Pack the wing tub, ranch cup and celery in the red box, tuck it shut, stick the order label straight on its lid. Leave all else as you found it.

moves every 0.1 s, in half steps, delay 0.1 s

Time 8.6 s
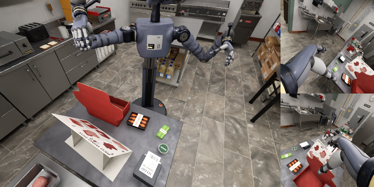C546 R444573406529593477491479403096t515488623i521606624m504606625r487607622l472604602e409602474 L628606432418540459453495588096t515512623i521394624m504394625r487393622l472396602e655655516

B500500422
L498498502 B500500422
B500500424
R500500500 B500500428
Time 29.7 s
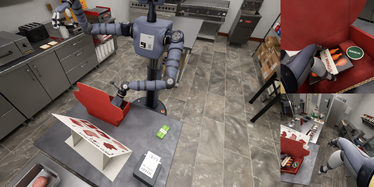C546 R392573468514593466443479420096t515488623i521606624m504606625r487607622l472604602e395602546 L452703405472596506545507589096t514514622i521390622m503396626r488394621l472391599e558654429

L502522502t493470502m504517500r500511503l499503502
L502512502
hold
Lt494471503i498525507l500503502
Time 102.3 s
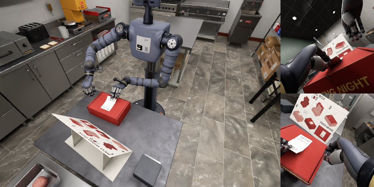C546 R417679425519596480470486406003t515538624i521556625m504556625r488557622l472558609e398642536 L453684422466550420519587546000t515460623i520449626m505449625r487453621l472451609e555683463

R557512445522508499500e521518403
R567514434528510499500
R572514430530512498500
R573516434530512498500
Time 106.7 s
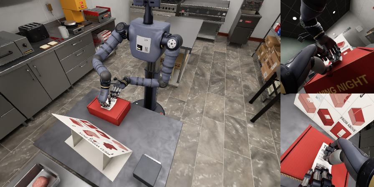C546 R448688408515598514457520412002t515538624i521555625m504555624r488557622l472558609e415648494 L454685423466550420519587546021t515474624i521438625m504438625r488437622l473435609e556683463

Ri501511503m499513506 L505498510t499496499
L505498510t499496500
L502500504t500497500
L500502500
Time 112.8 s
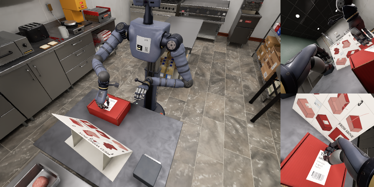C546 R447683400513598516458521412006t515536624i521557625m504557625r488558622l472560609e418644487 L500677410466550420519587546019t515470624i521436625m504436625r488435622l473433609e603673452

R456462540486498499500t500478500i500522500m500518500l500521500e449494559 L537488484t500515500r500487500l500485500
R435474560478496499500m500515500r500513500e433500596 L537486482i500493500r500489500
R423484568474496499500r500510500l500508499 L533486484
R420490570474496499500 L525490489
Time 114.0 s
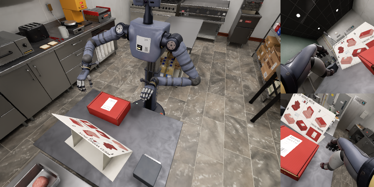C546 R405671435514594468464475410060t515509625i521584625m504584625r488585622l472587609e395633552 L511673405466550420519587546060t515491624i521416625m504416625r488415622l472413609e613664448

R479498515
hold
hold
hold
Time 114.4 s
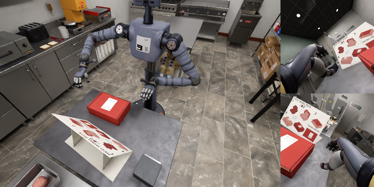C546 R399670440515592462465469411060t515509625i521584625m504584625r488585622l472587609e395627559 L511673405466550420519587546060t515491624i521416625m504416625r488415622l472413609e613664449

hold
hold
hold
R500500500
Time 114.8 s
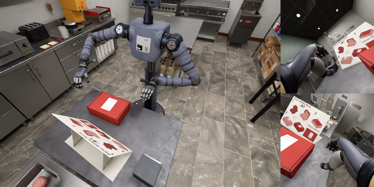C546 R399670439515592463465469411060t515509625i521584625m504584625r488585622l472587609e395628559 L511673405466550420519587546060t515491624i521416625m504416625r488415622l472413609e613664449

hold
hold
hold
hold
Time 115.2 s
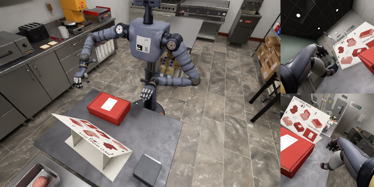C546 R399670439515592463465469411060t515509625i521584625m504584625r488585622l472587609e395627559 L511673405466550420519587546060t515491624i521416625m504416625r488415622l472413609e613664449

hold
hold
hold
hold
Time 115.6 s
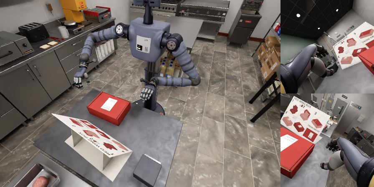C546 R399670440515592463465469411060t515509625i521584625m504584625r488585622l472587609e395627559 L511673405466550420519587546060t515491624i521416625m504416625r488415622l472413609e613664449

done
